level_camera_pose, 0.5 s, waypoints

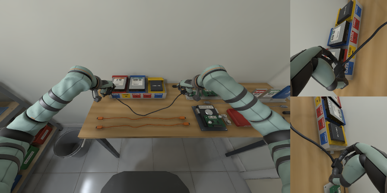R 214 388 377, 19 97 14, -60 0 80, 11, tips 14 23 91, 16 55 92, 5 37 53. L -201 389 374, -20 97 14, -58 0 -82, 11, tips 14 -23 90, 15 -55 92, 5 -38 53. Base. Head 0 40. Camera 1348, 0 74 67, 100 0 0
R554597344519597514440500580011t500500500i500500500m500500500 L450597343480597514442500418011t500500500i500500500m500500500 B500500500 E500500

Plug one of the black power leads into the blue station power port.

R530605346507598520407499537000t502510496i501488494m500500501 L472609346485597519421500439000t501495498i500505498
